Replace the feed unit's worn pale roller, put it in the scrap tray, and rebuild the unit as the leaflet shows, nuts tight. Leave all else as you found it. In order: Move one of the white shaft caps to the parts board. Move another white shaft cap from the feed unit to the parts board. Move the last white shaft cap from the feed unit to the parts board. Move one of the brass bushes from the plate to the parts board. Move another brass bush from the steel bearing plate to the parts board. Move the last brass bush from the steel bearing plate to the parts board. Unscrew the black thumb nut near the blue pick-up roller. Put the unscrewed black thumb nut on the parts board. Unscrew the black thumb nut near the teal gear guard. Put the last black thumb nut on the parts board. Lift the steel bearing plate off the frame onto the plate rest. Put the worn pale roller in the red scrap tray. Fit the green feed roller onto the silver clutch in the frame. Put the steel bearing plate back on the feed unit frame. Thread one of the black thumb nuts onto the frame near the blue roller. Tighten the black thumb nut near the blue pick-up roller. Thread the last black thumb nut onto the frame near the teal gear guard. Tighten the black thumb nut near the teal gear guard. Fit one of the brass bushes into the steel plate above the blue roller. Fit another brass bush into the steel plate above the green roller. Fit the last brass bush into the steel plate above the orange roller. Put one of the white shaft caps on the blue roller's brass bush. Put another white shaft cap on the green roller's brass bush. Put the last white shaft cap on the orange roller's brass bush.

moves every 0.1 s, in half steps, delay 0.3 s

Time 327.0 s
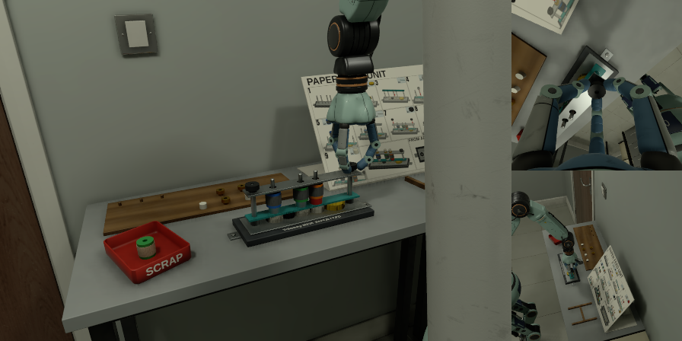C520 R544560432500600500546500411024t500480647i518510647m483510647e557430379

R500500500500388500500t500499500
R500498500500386500500i501500500m498501500
R500498500500384500500t500499500
R500500500499382499500
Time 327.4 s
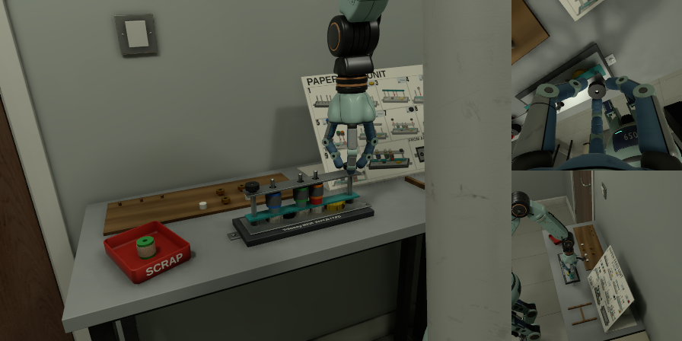C520 R544560432500600500582500442031t500476647i521512647m481512647e557430379

R500500500499384499500
R500500500499386501500
R500500500499384501500
R500500500500384500500
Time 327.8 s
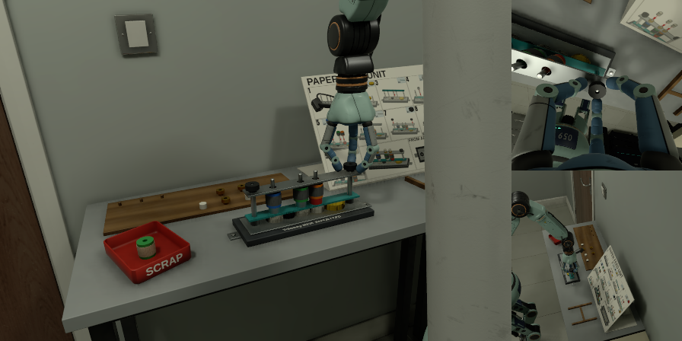C520 R544560432500600500597499526034t500475647i522512647m479513647e557430379

R500500500500384500500
R500500500499382499500
R500500500499384499500
R499500501500384500500
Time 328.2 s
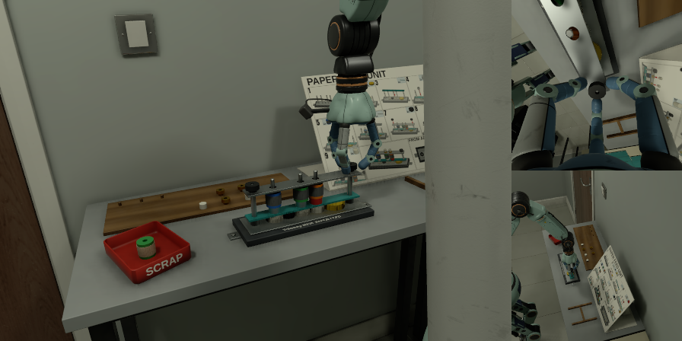C520 R544560432500600500543500590034t500475647i522512647m479513647e557430379

R500500500499386501500
R500500500499384499500
R500500500500384500500
R500500500500386500500
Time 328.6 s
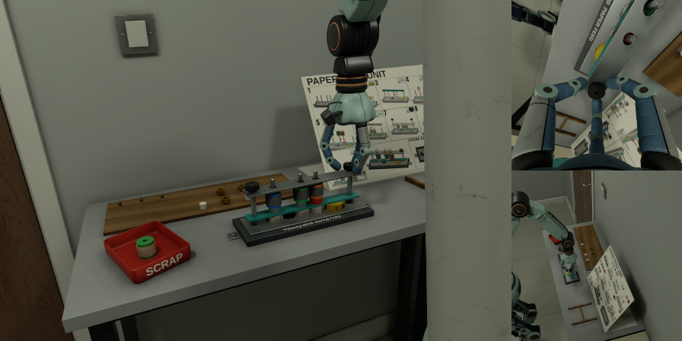C520 R544560432500600500457500590034t500475647i522512647m479513647e557430379

R500500500499384499500
R500500500499384499500
R500500500500384500500
R500500500500384500500
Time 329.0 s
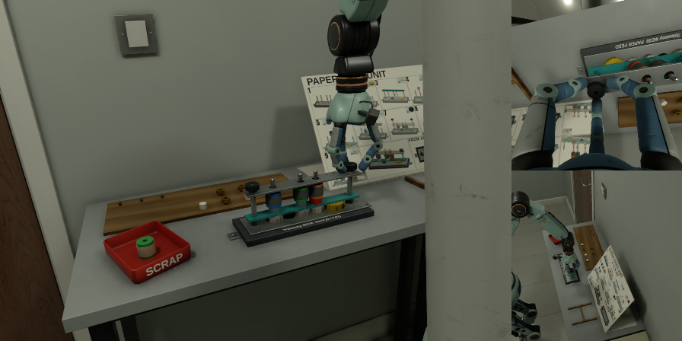C520 R544560432500600500403500526034t500475647i522512647m479513647e557430379

R500500500500384500500
R500500500500384500500
R500500500499386499500
R500500500499394499500
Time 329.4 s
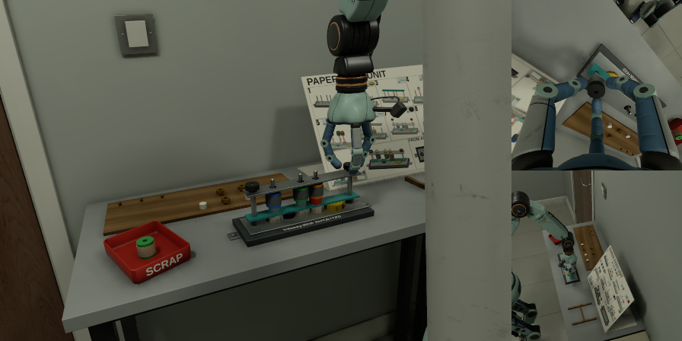C520 R544560432500600500419500442034t500475647i522512647m479513647e557430379

R500500500500432500500
hold
hold
R500500500500500500500
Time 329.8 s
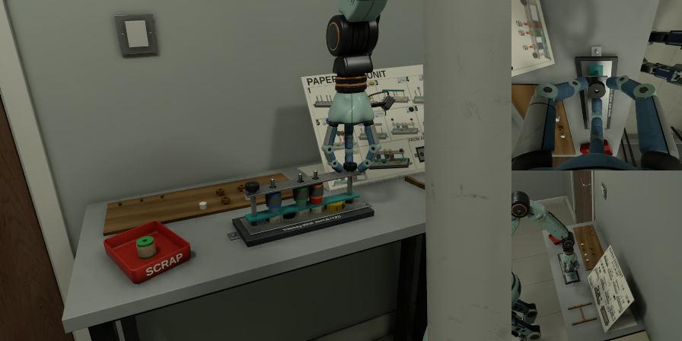C520 R544560432501600500490500401034t500475647i522512647m479513647e557430379

hold
Rt500505500i495498500m504497500
R500502500500504500500
R500502500500506500500t500506500m504497500
R500500500500508500500t500506500i495497500m505497500
R500500500500518500500t500500499i499500500m505497500
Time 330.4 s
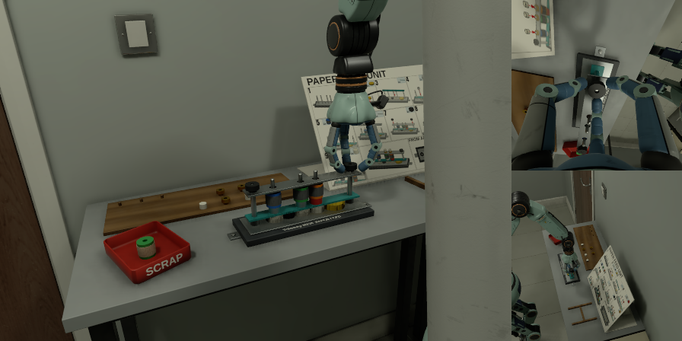C520 R544560432500600500500500400032t500476647i521512647m479512647e557430379

R500500500500556500500t500502499i498499499m502499499
R500500500500596500500t500507497i491495496m507495496
R500500500500612500500t500513495i485492492m513492492
R500500500500616500500t500515493i482491490m516490490
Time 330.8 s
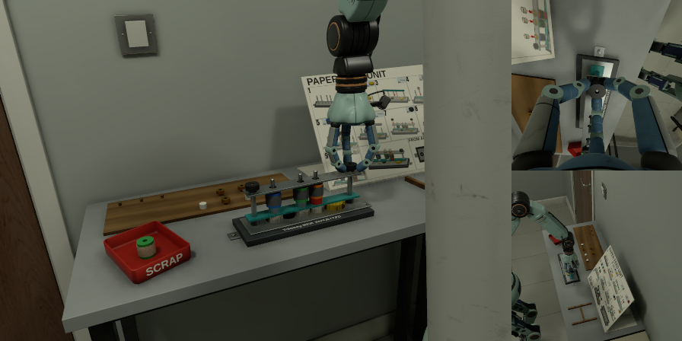C520 R544560432500600500492500400024t500480648i518510648m483510648e557430379

R501500499501618501500
R501500499501618501500
R500500500500618500500
R499500499500618500500i484491492
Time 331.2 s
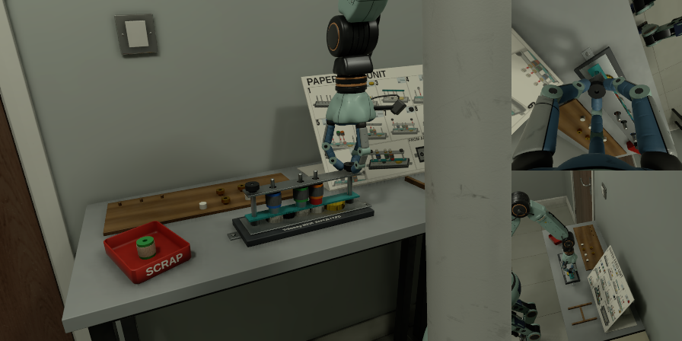C520 R544560432500600500424500435022t500481647i517509646m484509646e557430379

R499500499500618500500
R499500499500618500500
R499500499500618500500
R499500499500618500500
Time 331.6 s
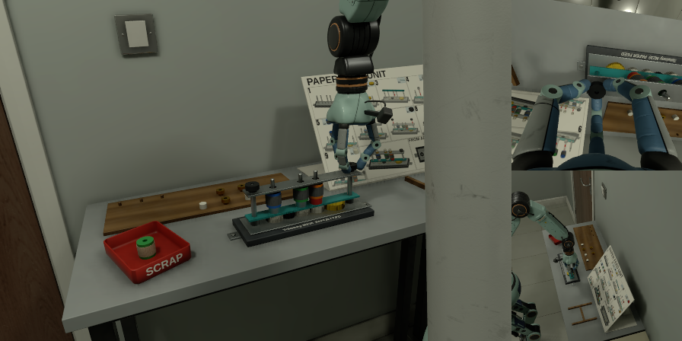C520 R544560432500600500402500518021t500481646i517510646m484509646e557430379

R499500499500616500500
R500500500501616501500
R500500500501616501500
R497500500500616500500
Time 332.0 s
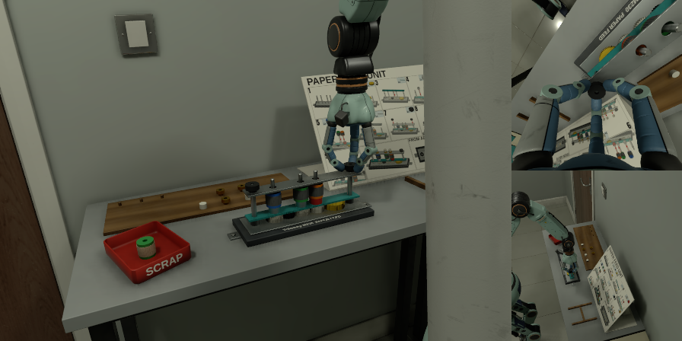C520 R544560432500600500462500593021t500481646i516510646m483509646e557430379

R497500500500618500500
R499500501501618499500
R500500500501618499500t500513494i485489491
R500500500500616500500
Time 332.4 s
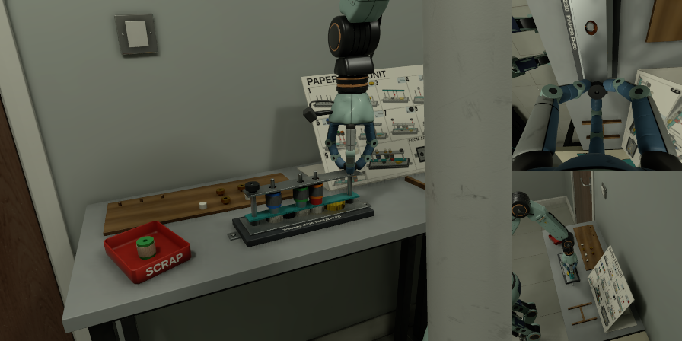C520 R544560432500600500537500593021t500482646i516510646m484509646e557430379

R500500500501616501500
R500500500503618500500
R499500501500618500500
R499500501500616500500
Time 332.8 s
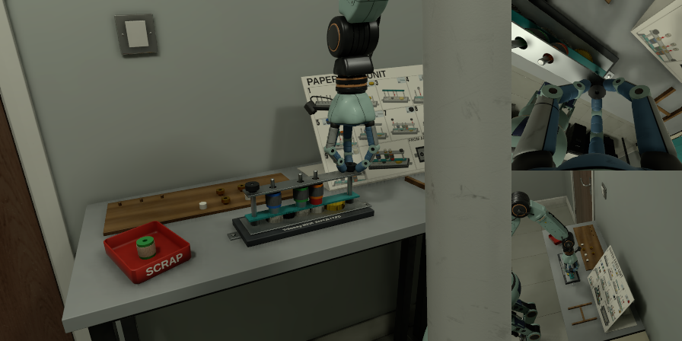C520 R544560432500600500595500530021t500482646i517510646m484509646e557430379

R500500500500616500500
R500500500500608500500
R500500500500570500500
hold
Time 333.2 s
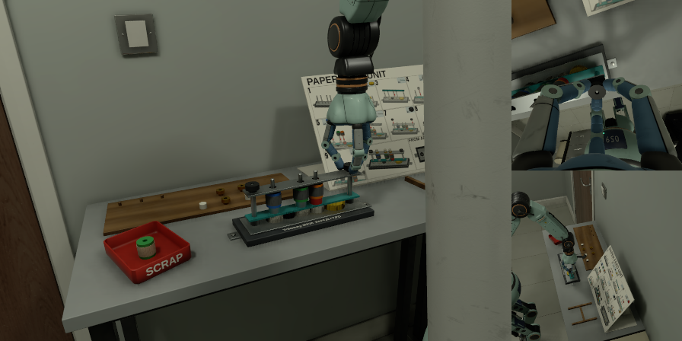C520 R544560432500600500583500445021t500482646i517509646m484510646e557430379

hold
hold
R500500500500498500500t500507497i492495496m508494496
R500500500500494500500t500499500i499500500m501500500
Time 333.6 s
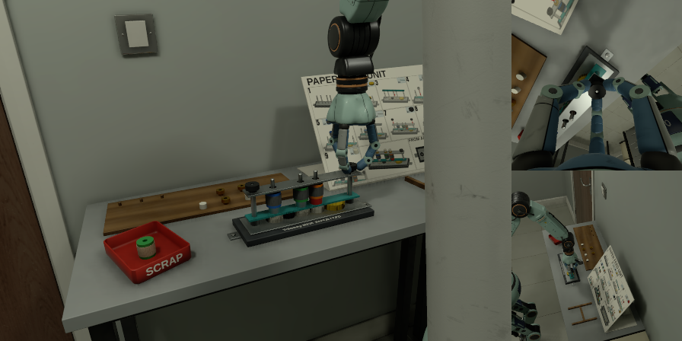C520 R544560432500600500544500410021t500482646i517509646m484510646e557430379

R500498500500484500500t500498500i502501500m498501500
R500498500500468500500t500496500i503502500m497502500
R500500500500434500500t500496500i504501500m497502500
R500500500500402500500t500497500i503501500
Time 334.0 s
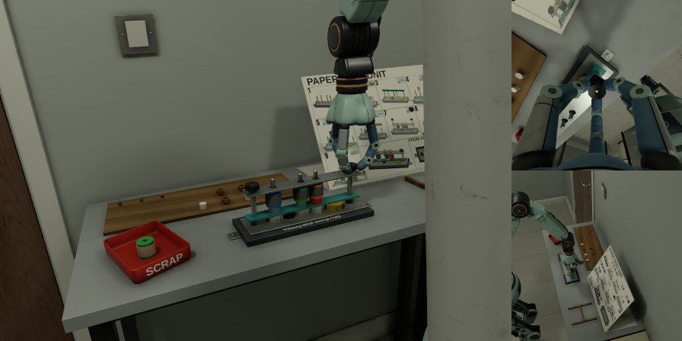C520 R544560432500600500550500413025t500480647i518511647m483510647e557430379

R500500500500388500500m498501500
R500500500500384500500t500499500
R500500500499384499500m499501500
R500500500499384499500
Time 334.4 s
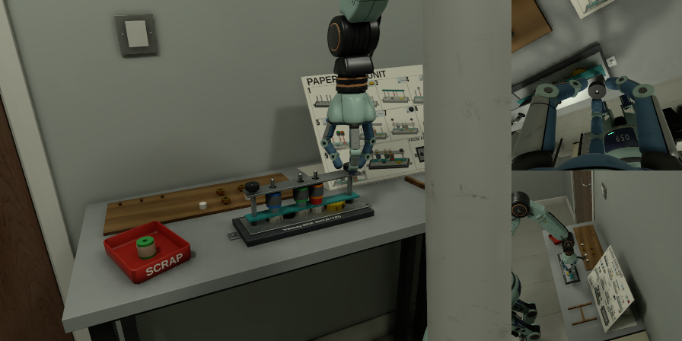C520 R544560432500600500587500451032t500476647i521512647m480512647e557430379

R500500500500384500500
R500500500499384501500m499500500
R500500500499386501500
R500500500500384500500
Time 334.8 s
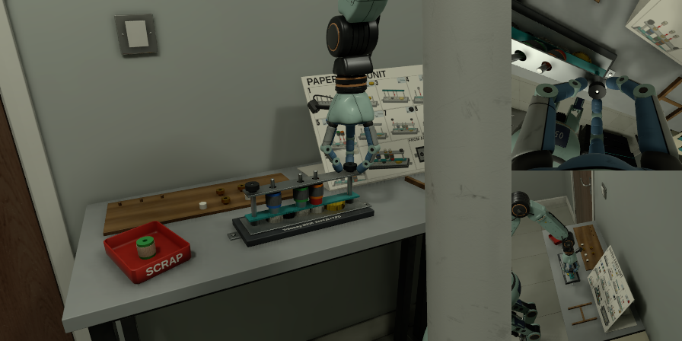C520 R544560432501600500593499537033t500475647i522512647m479512647e556430379

R500500500500384500500
R500500500499384499500
R500500500499386499500
R500500500500384500500
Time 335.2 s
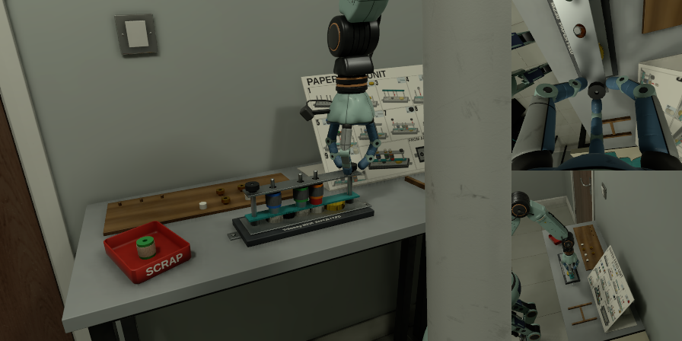C520 R544560432500600500532500595034t500475647i522512647m478512647e557430379

R500500500499384501500
R500500500497384500500
R500500500500384500500
R500500500500384500500
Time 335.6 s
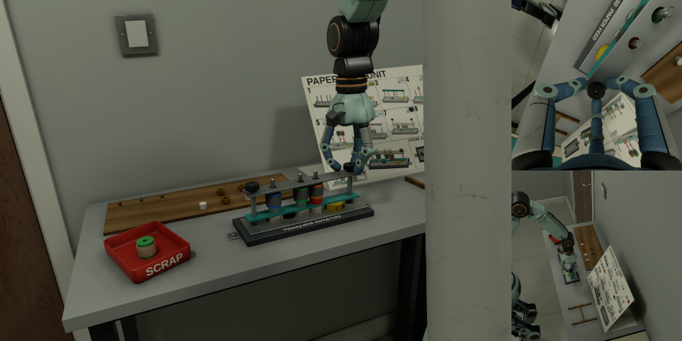C520 R544560432500600500448500585034t500475647i522512647m478512647e557430379

R500500500500384500500
R500500500500384500500
R500500500500384500500
R500500500499384499500
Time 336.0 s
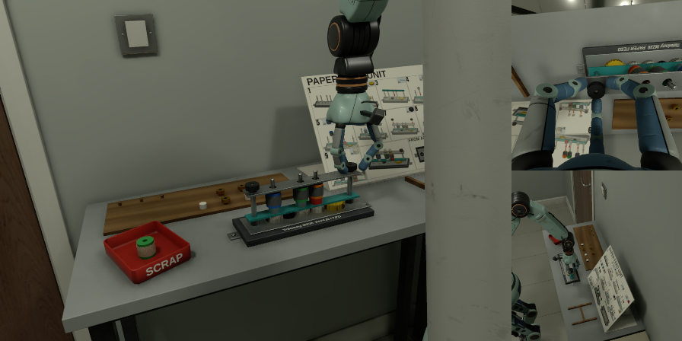C520 R544560432500600500401500515034t500475647i522512647m478512647e557430379

R500500500499384499500
R500500500500384500500
R500500500500384500500
R500500500500392500500
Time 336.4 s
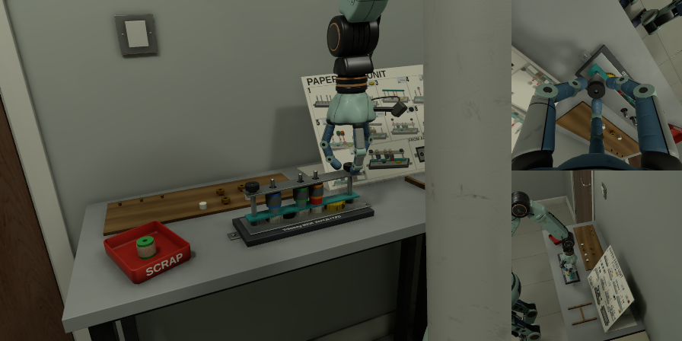C520 R544560432500600500425500433034t500475647i522512647m478512647e557430379

R500500500500434500500
R501500499500476500500
hold
R500500500
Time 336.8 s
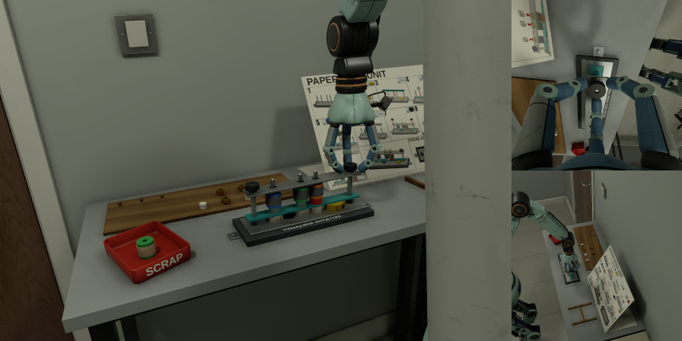C520 R544560432500600500497500400034t500475647i522512647m478512647e557430379

R499500501500502500500t500505500i495498500m504498500
R499500501500504500500
R500500500500506500500t500505500i495498500m504498500
R500500500500508500500t500505500m504498500
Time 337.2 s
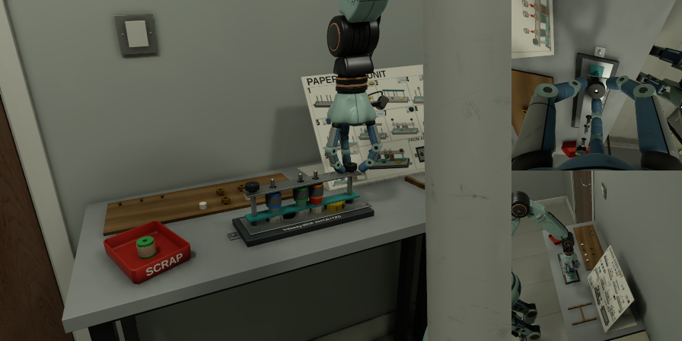C520 R544560432500600500501500400033t500475647i522512647m478512647e557430379

R500500500500518500500t500500499i500500499m504498500
R500502500500556500500t500500499m504497500
R500502500500596500500t500505498i494497497m504497498
R500500500500614500500t500511497i487493495m509494495
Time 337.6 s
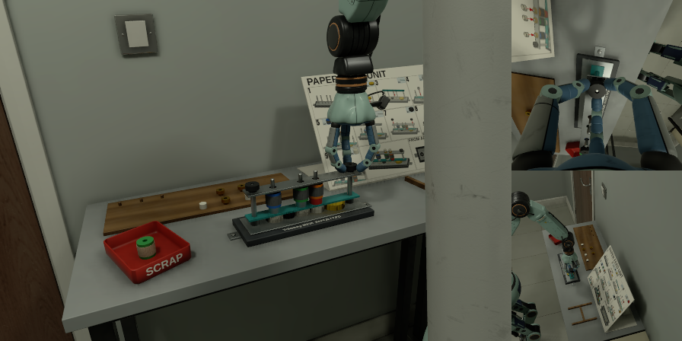C520 R544560432500600500495500400025t500480647i518511647m483510647e557430379

R500500500500616500500t500515494i481490491m514490491
R500500500500618500500t500515493m515490491
R500500500500618500500
R500500500501618499500
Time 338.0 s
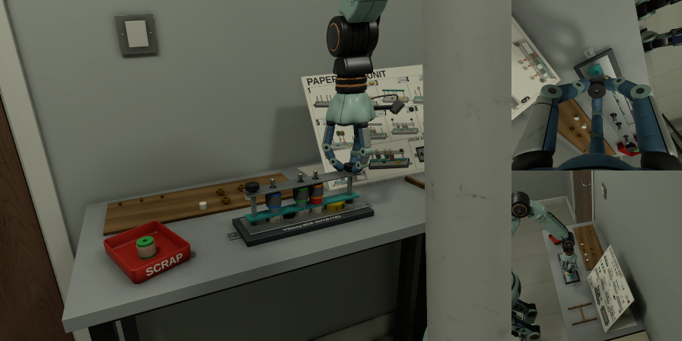C520 R544560432500600500432500427023t500480647i518510646m484510647e557430379

R499500499501618499500
R499500499501618501500
R500500500501618501500i485490492
R500500500500618500500
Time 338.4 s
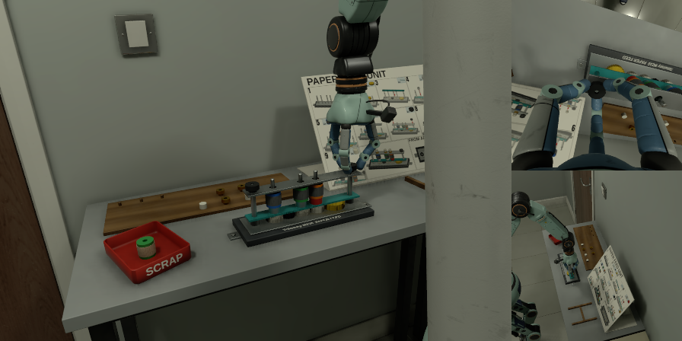C520 R544560432501600500400501507022t500481647i516510646m484509646e557430379

R499500499500618500500
R499500499500618500500
R499500499500618500500
R499500499501618501500
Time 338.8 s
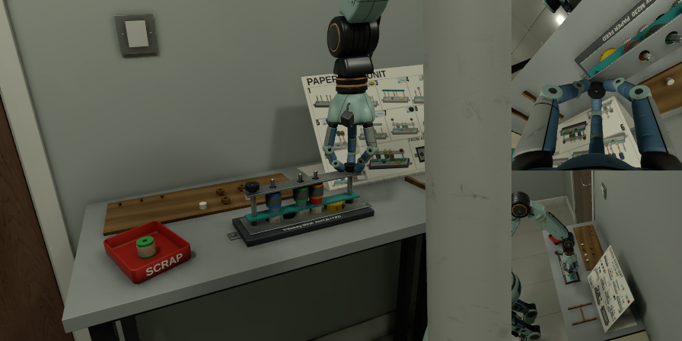C520 R544560432500600500442500582022t500481647i516510646m484509646e557430379

R499500499503616500500
R499500501500618500500t500514494i486489492m517490490
R499500501500618500500
R499500501500618500500
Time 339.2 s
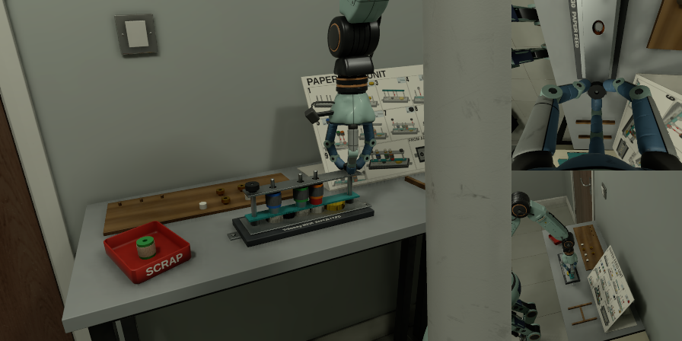C520 R544560432500600500527500596022t500481646i516510646m484509647e557430379

R497500500501618501500
R499500501503618500500
R499500501501618499500
R499500501500618500500
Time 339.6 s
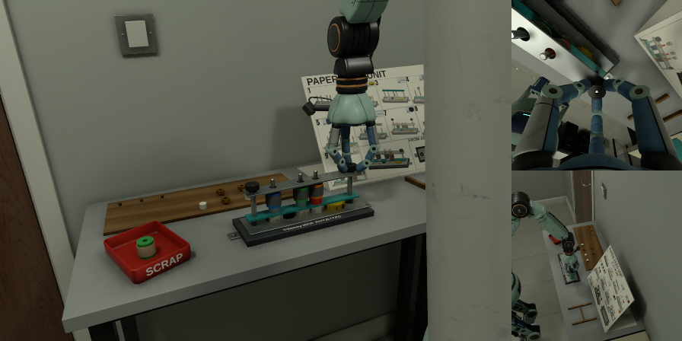C520 R544560432500600500592500540022t500481646i516510646m484510646e557430379

R499500501500616500500
R500500500500616500500
R500500500500610500500
R500500500500570500500
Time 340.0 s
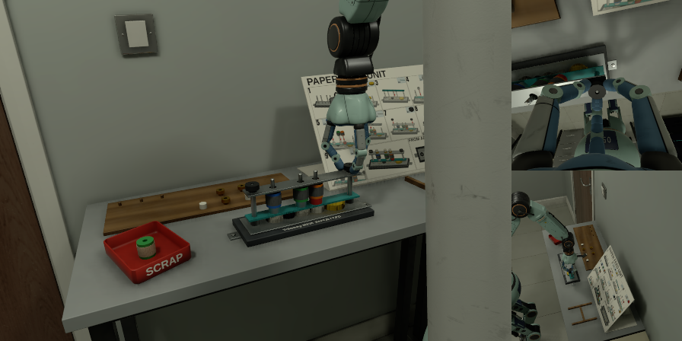C520 R544560432500600500589500454022t500482646i517510646m484510646e557430379

R500500500501524499500
hold
R500500500500500500500
Rm515489491
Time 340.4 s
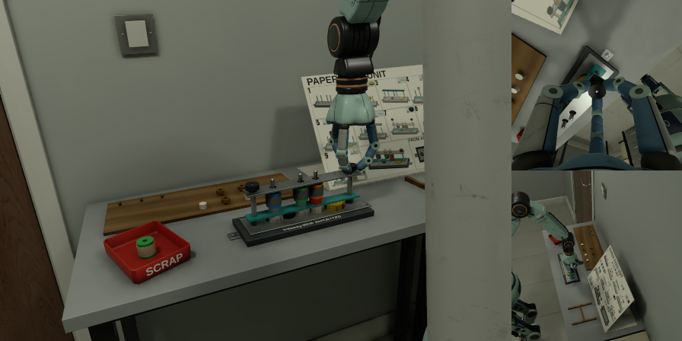C520 R544560432500600500544500410022t500481647i517510647m484510646e557430379

hold
Rt500510495i488492494m511491493
R500500500500498500500t500504498i496497498m504497498
R500500500500492500500t500499500i501500500m499501500
R500500500500482500500t500497500i503501500m498502500
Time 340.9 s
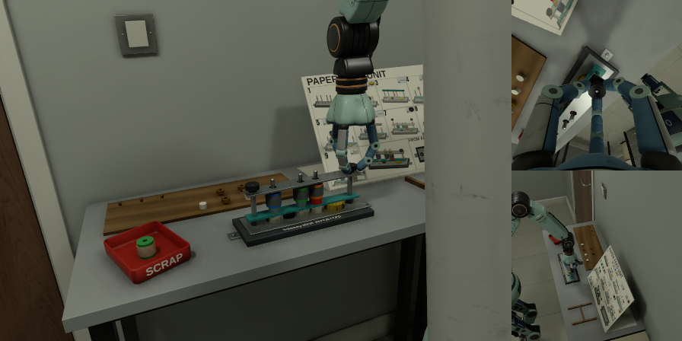C520 R544560432500600500544500410022t500481647i517510647m484510646e557430379

R500500500500470500500t500495500i504502500m496503500
R500500500500436500500
R500500500499402501500
R500500500499390501500
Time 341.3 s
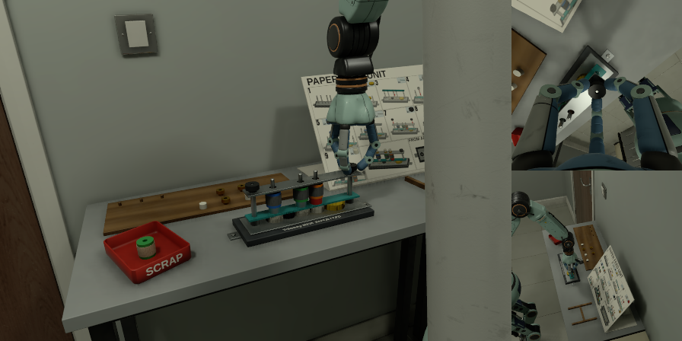C520 R544560432500600500552500415027t500479647i519511647m482511646e557430379

R500500500500386500500m499500500
R500500500500386500500
R500500500500386500500
R500500500500386500500
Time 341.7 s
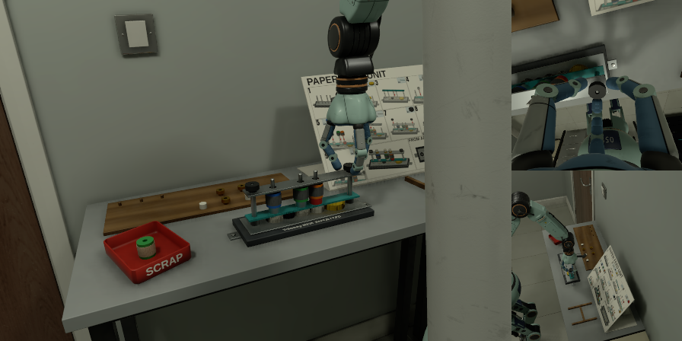C520 R544560432500600500598500481033t500475647i522512647m479513647e557430379

R500500500499384499500
R500500500499386499500
R500500500500388500500
R500500500499386501500
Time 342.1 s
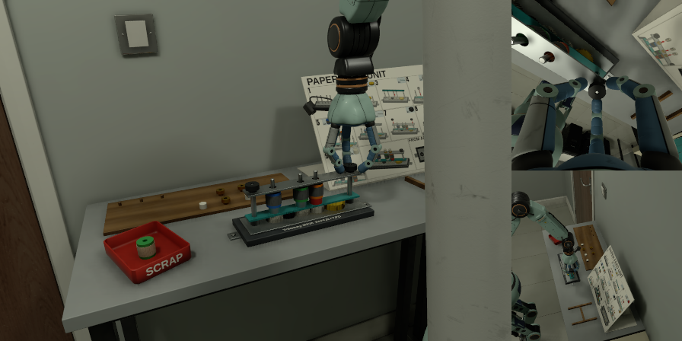C520 R544560432500600500584500554033t500475647i522512647m479513647e557430379

R500500500499386501500
R500500500500386500500
R500500500500386500500
R500500500499386499500
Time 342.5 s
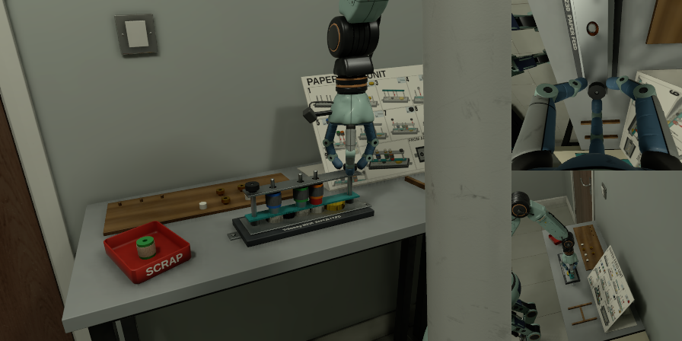C520 R544560432500600500514500599033t500475647i522512647m479513647e557430379

R500500500499386499500
R500500500500386500500
R500500500500384500500
R500500500500386500500
